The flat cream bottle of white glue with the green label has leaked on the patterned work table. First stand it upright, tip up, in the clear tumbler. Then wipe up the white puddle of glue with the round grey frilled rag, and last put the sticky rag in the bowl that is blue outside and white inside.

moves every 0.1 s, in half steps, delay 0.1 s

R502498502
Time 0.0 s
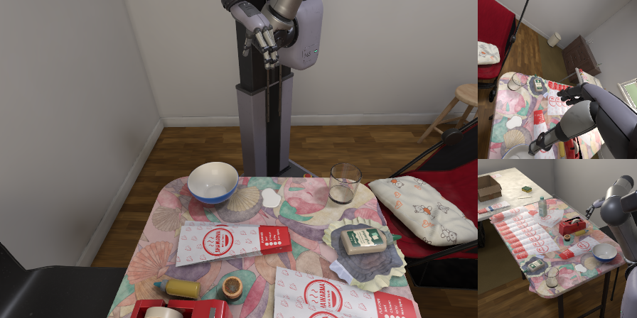C540 R507561409500600500564500423080t513490603i518589604m503590605r489590602e550509467

Rm500499500
Ri498500500m500484499r500491501
Ri496500500m500463488r500464495
Ri496500500m501453468r502447473
Ri497500500m502465463r502458456
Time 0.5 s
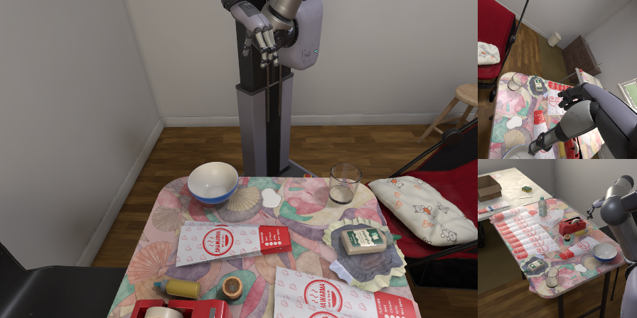C540 R507560409500600500564500423072t513490603i515589604m503561599r489564601e550509467

Rm501485474
hold
Rm500499495r500499494
Rm500500496r500500496
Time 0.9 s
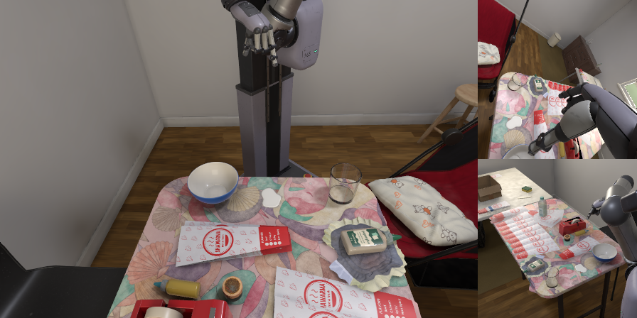C540 R507560409500600500564500423060t513489603i513589604m505537566r491533559e550509467

Re494496506
Re485488517
Re478484527
R504506498t500503501i500498501r500500499e481486525
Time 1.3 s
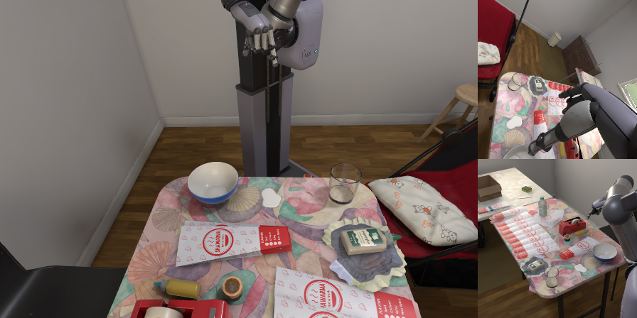C540 R507561409500600500564500423061t513489603i513589604m505537563r491534556e549508468

R512522491498504502500t500508502i500492502m500500498r500500498e493494514
R525544481498508502500t500502500i500499500m501500500r500500499e499496512
R540568470496512502500t500501500i499500500e497496512
R550586461496516502500t500502501i500501500r500500501e504502500
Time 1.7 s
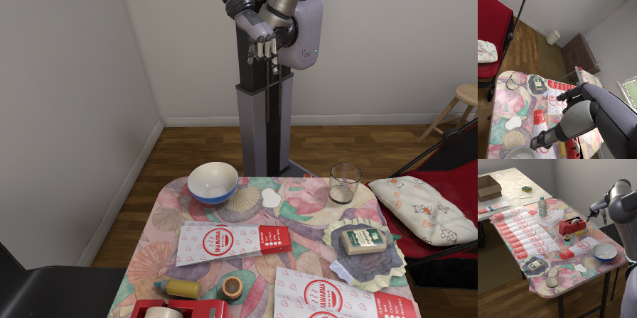C540 R509566406499600499561500421052t513494604i513582606m505537562r491534555e546506471

R555596455496518504500t500513502i500490502m500500498r500500499e519514481
R557602453496518504500t500505500i500497500m499500500r500500501
R559604450494518504500
R559602450494520504500t500499498i500503498m500500501e527526454
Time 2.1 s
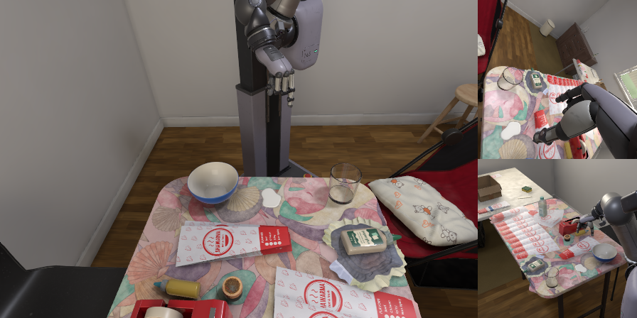C540 R519583398497600497553499415043t513501605i513578607m505537562r491533555e549508469

R563598446494520504500t500501499i500499499e517522453
R569592442494520504500t500503500i500497500e503516452
R574586436494518504500t500510501i500491501m500500499r500500499e493516448
R578578433494518504500t500503500i500498500m499500500e501524446
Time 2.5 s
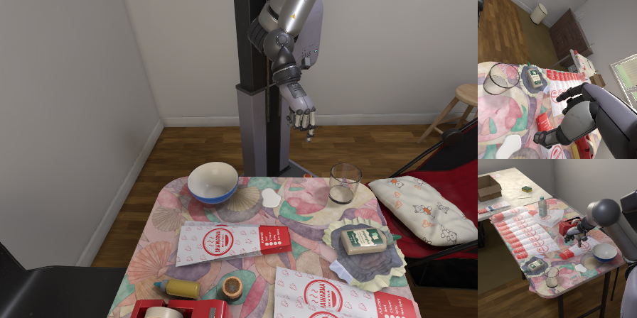C540 R531601387494600495542498409042t513502604i513577606m505537562r491534556e552512460

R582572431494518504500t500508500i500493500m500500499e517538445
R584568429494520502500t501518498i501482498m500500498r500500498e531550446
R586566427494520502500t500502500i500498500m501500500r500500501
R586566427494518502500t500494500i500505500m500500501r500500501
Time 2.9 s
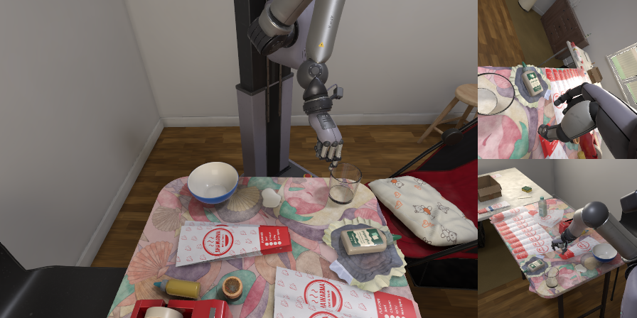C540 R545615375490599494530497405021t513516604i513563605m505537561r491534554e554518450

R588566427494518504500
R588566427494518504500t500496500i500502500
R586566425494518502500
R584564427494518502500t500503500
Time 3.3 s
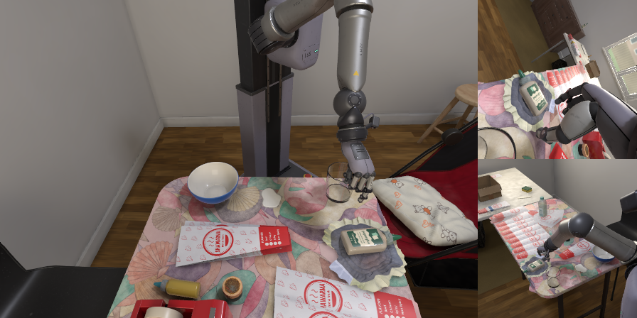C540 R560627361487599493519495402033t513508605i513571606m505537562r491534555e560531441

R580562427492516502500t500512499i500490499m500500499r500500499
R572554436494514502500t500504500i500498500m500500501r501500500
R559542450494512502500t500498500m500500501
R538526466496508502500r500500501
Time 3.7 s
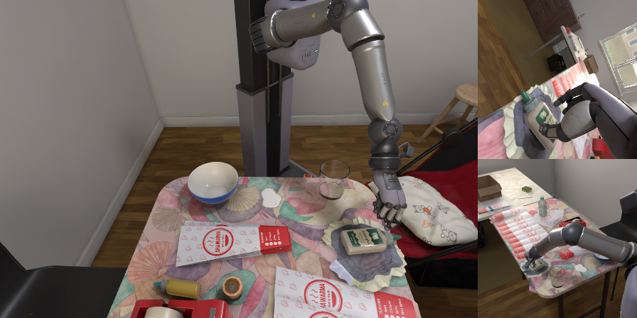C540 R574638349484598492509493401024t513514604i513566606m505537562r492534555e561546431

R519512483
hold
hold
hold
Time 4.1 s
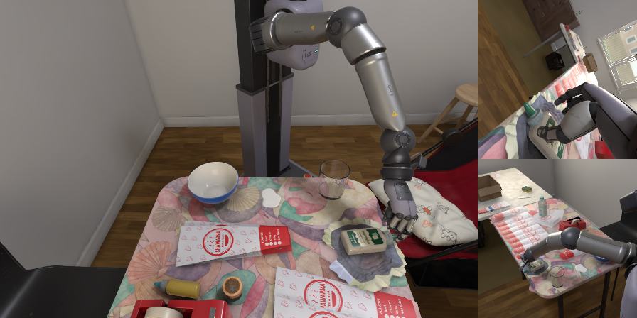C540 R578641345483598491506492401030t513510604i513568606m505537563r492534556e560554427

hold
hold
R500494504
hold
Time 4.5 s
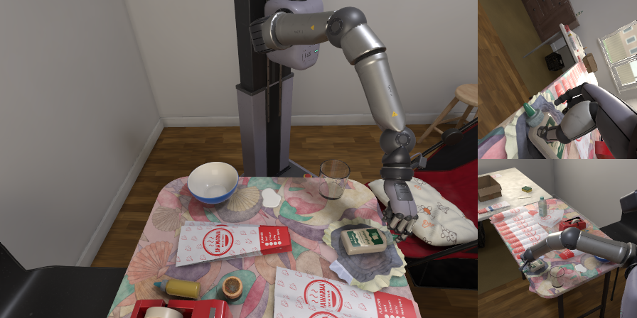C540 R578641345483598491507492401030t513510604i513568606m505537563r492534556e560554427

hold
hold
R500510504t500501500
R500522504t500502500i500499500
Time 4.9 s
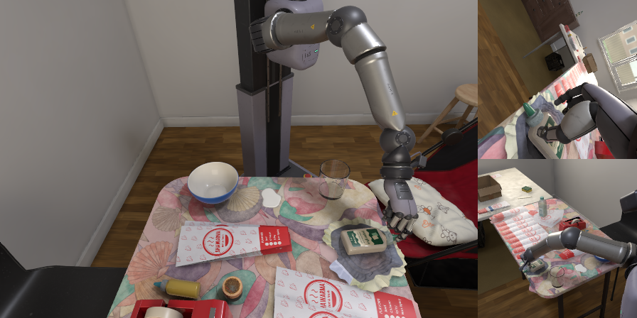C540 R578641345483598491507492401030t513510604i513568606m505537563r492534556e560553428

R500534504t500507499i500495499m500500499r500500499
R500538504t500504500i500497500
R500536504t500504500i500495500
R500532504t500503500i500495500
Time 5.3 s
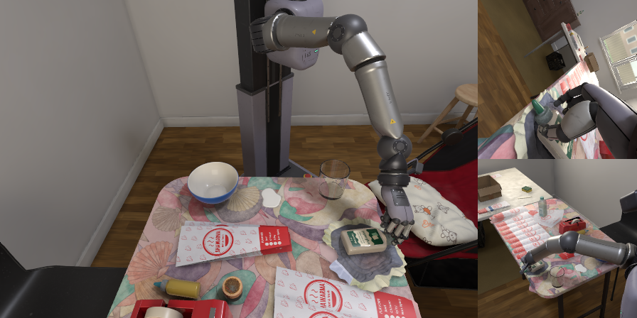C540 R577647346483598491506492401023t513515604i513565605m505537562r492534555e561558427

R500520504t500504500i500495500
Ri500495500m500500501
Rt500503500i500495500
Rt500503500i500499500
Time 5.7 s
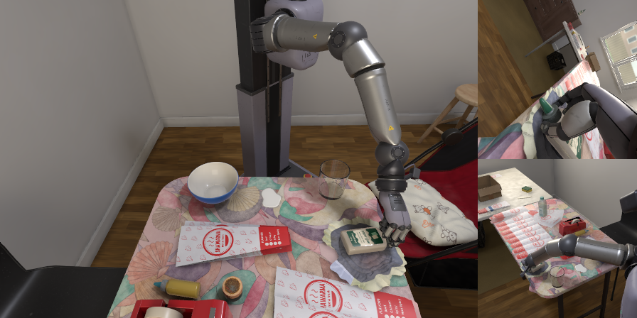C540 R578651346483598491507492401017t513518604i513560606m505537562r492534555e562562427

R500498502t500502500i500496499
Rt500508498i501490497m500500498r500500499
Rt501514496i502484495m500500497r500500497
Rt501517496i502483495
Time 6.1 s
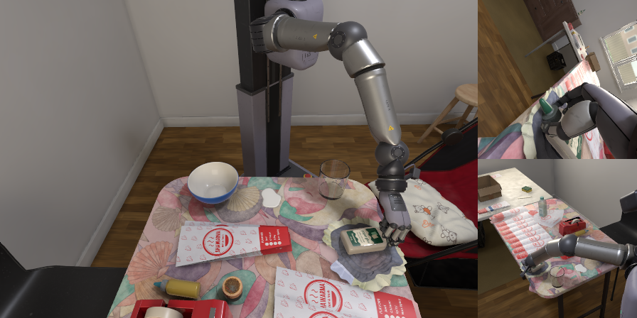C540 R578651346483598491507492401015t513519604i513557605m505537562r492534554e562562427

Rm500500497r500500498
Rr500500498e494496496
Rm500500497r500500498e485494489
Rr500500498e477492481
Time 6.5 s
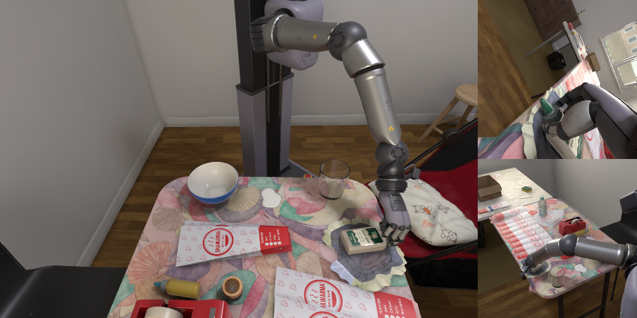C540 R578651346483598491507492401014t513520604i513557605m505537558r492534551e562562427

Re471490480
R500498502m500500498r500501498e465492476
Re462496474
Re454496473
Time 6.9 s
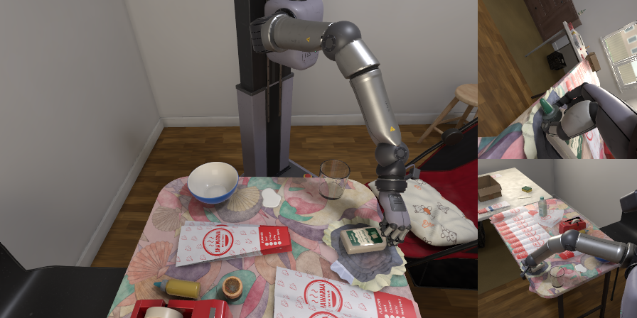C540 R578651346483598491507492401014t513520604i512557605m505537556r492534549e557560423

Rm500500498r500501499e452500473
Re448506471
Re448510473
Rm500501499r500501499e444516473
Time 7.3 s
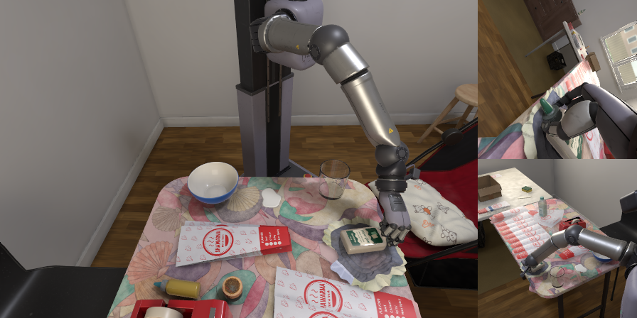C540 R578651346483598490507491401014t513520604i512557605m505537554r492535548e549560418

R500498502e449520477
Re449526479
R498490502e451520483
R492474502500496500500
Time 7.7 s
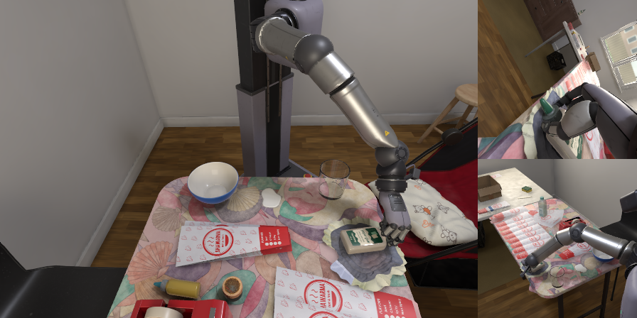C540 R578651346483598490507491401015t513520604i512557605m505538553r492536547e539563414

R484454501502494500500
R472438502502490500500
R458430500504488500500
R440424498504486502500
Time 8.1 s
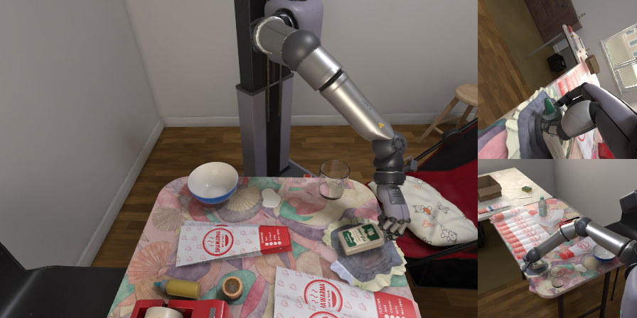C540 R574643346484598490511492401015t513520604i512557605m505538553r492536547e531560412

R430422500504484500500
R428418510506482498500e391450512
R440416530508480492500
R459412558511478483500
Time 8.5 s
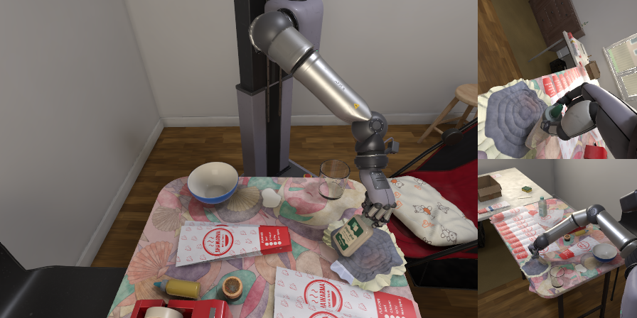C540 R562629346485599492521495402014t513520604i512557605m505538553r492536547e515549413

R479412583515478475500
R494414601516478471500
R502420608518478469500e380522545
R507428612518476469500e386550545
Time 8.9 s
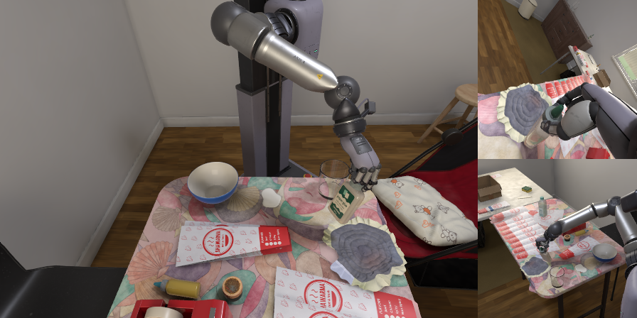C540 R558613361502600499534498406014t513520604i512557605m505538553r492536547e492544420

R509438616518476467500e396590540
R509458620518476469500e408624537
R509476614518478471500
R503494590515484477500
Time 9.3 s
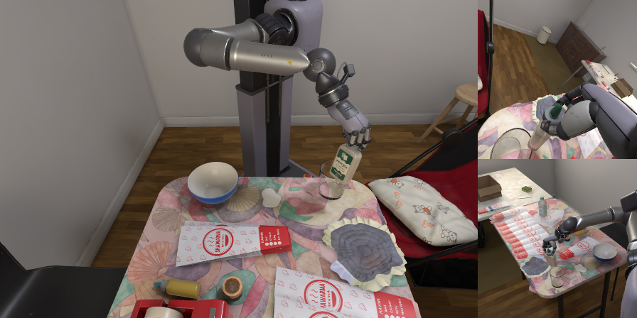C540 R560603382521597511548500412014t513520604i512557605m505538553r492536547e472558428

R502502564509490483500
R502504534506494492500
Rt500516496i503485496
hold
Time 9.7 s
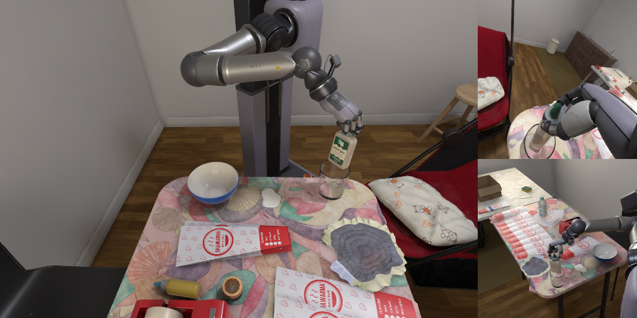C540 R561603393529594518554499416014t513520604i512557605m505538553r492536547e466574432

hold
hold
hold
hold
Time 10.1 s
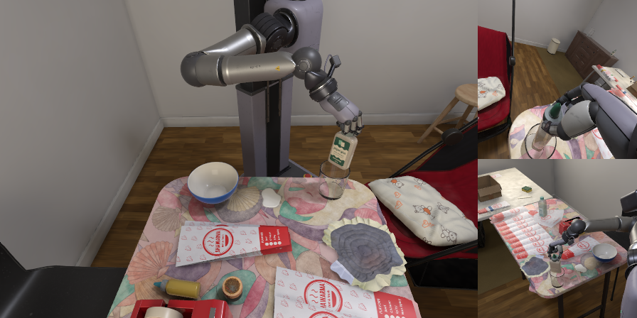C540 R561604393529594518554500416014t512520604i514557605m505538553r492536547e466574432

R502500500
hold
hold
hold
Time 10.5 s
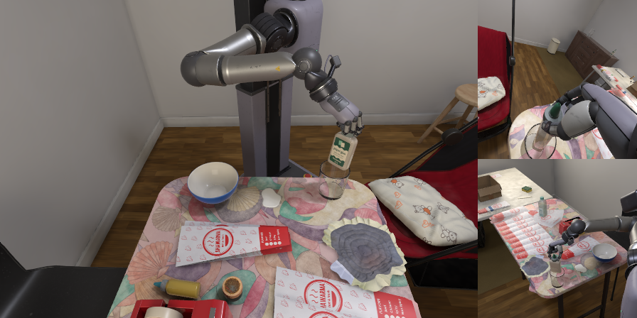C540 R561604392529594518554500416014t512520604i514557605m505538553r492536547e466574432

Rt503516496
hold
hold
hold
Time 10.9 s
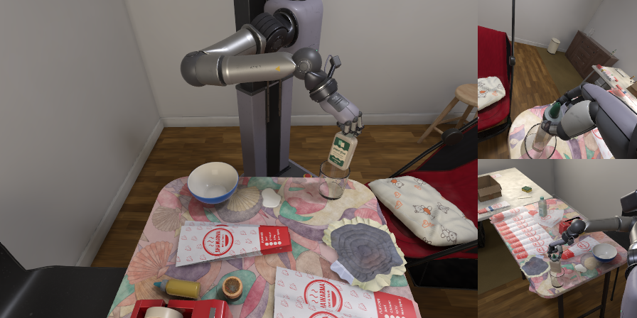C540 R561604392529594518554500416014t513520604i514557605m505538553r492536547e466574432

hold
hold
R494512496500500502500
R488526493502500502500
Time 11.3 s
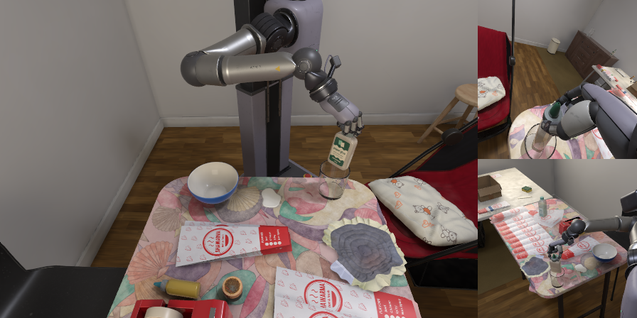C540 R561604392529594518554500416014t513520604i514557605m505538553r492536547e466574432

R485544491506500498500e489518513
R488554493508500492500e489526517
R488562493511502485500e485538523
R487562491513502479500
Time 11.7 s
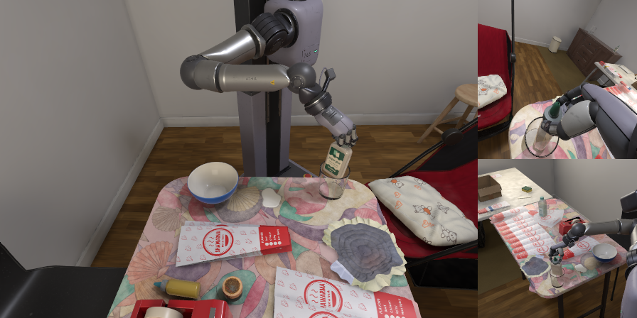C540 R558612391531592522554502416014t513520604i514557605m505538553r492536547e465577434

R487560491513500477500
R488554493511500479500t503516496
R492544496507500488500
R496534500
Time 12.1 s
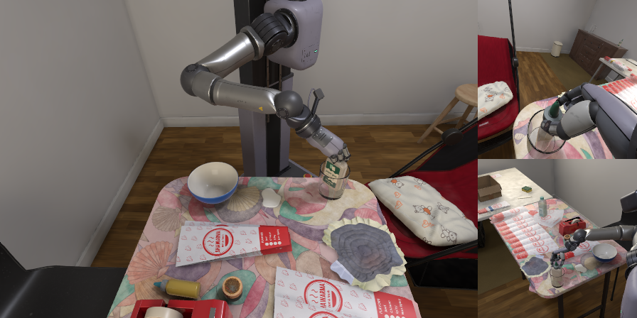C540 R556623389543585529554501416014t513520604i514557605m505538553r492536547e463584438

R500518500502500498500
hold
hold
hold
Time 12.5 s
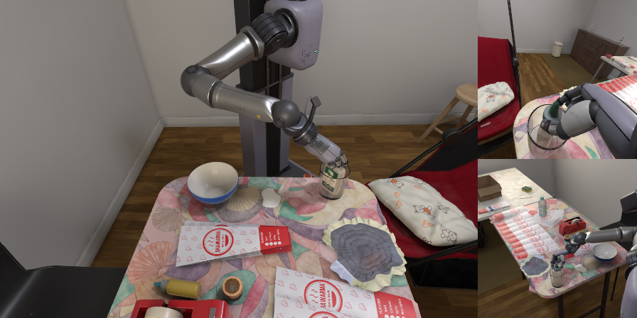C540 R556626389545584530554501416014t514520604i514557605m505538553r492536547e463586439

hold
hold
R502498502
hold
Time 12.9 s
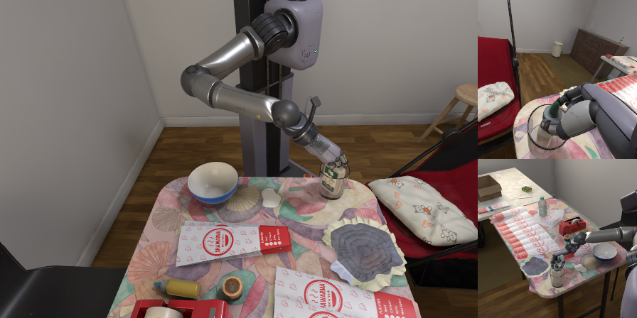C540 R556626389545584530554501416014t514520604i514557605m505538553r492536547e463585439

R504496502
hold
R502498502
hold
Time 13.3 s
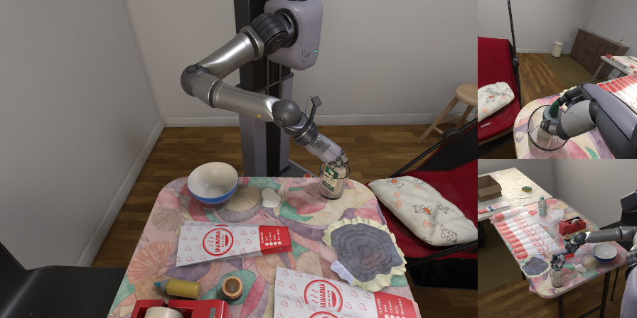C540 R556626389545584530554501416014t514520604i514557605m505538553r492536547e463585439

hold
hold
Rt502514496i501487496
Rt501507499i500494499
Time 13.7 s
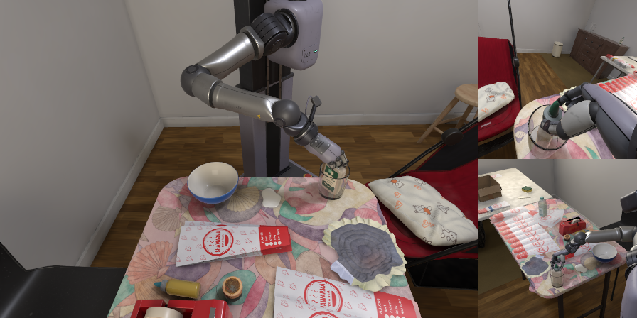C540 R556626389545584530554501416014t514520604i514557605m505538553r492536547e463585439

Rt500499500i500501500
Rt500498500i501502500
Rt500497500i501502500
Rt500497500i500503500
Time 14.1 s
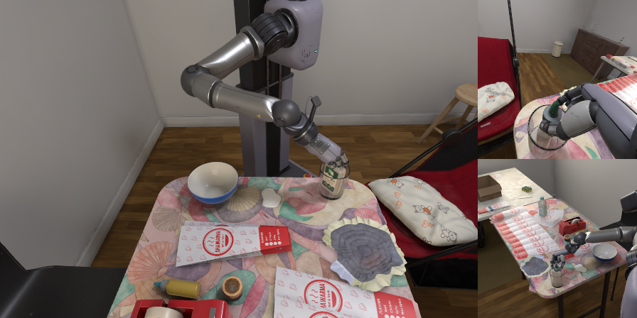C540 R556626389545584530554501416017t514518604i514559605m505538553r492536547e463585439

Rt499496500i499504500m500499503r500499503
Ri499504500m500500505r500498505
Rm500500505r500498506
Rm500500505
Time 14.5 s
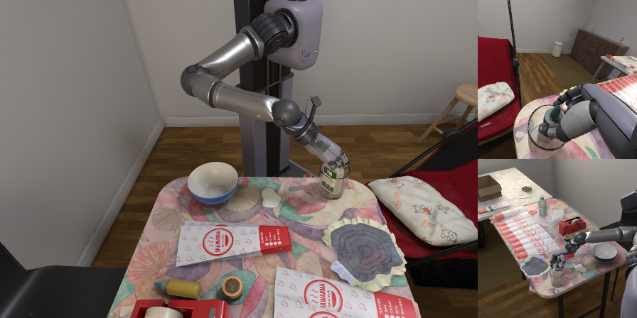C540 R556626389545584530554501416023t513514604i513564605m505537556r492535551e463585439

Rt499499500i499501500m500500504r500500503
R498486500t499497500i499504500m500499504r500500502
R494470496t500499500i500502500
R491456481498500504500t500491500i500509500m500500501r500500501
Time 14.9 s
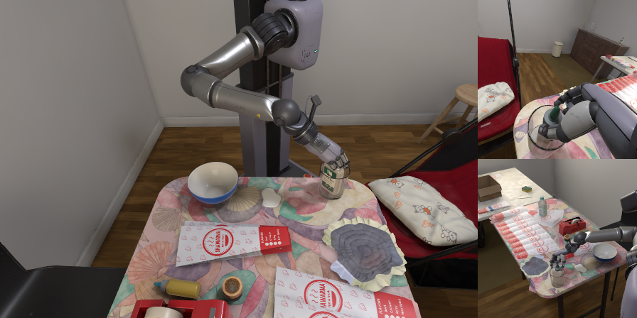C540 R556625389545584530554501416026t513513604i512566605m505536562r492534555e463585439

R492454460494500508500t500499500i500501500
R504480438489500517500t500492500i500508500
R515518417483500523500t500498500i500501500
R522548403480500529500t500490500i500510500
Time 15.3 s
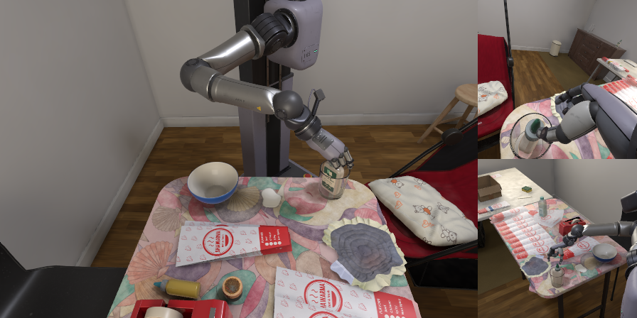C540 R555619381539588527554501416035t513507605i512573606m505537562r492534555e464580435

R526560396476500531500t500496500i500503500e619368417
R532562398476498531500t500490500i500509500e634420426
R536564402476498531500t500496500i500504500e636466436
R534564404478498529500t500492499i500507499
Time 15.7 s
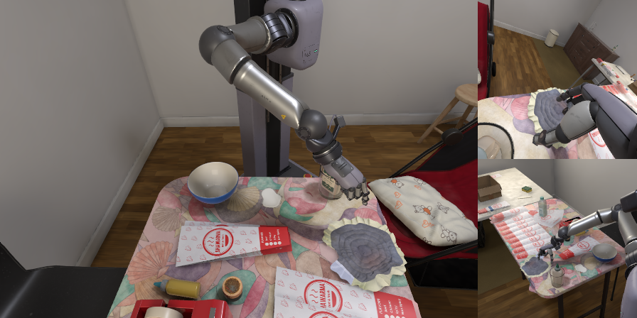C540 R559630362521597514554501416048t513498605i512582606m505537562r492534555e483556421

R533562406478498529500
R526554422481500523500t500495499i500506498
R521540441485500519500
R512524465489500511500
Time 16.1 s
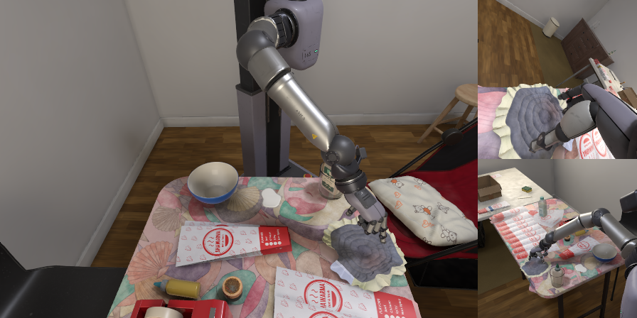C540 R564641346504600503555500417057t513492604i512585605m505537562r492534555e505558412

R505510484
hold
hold
hold
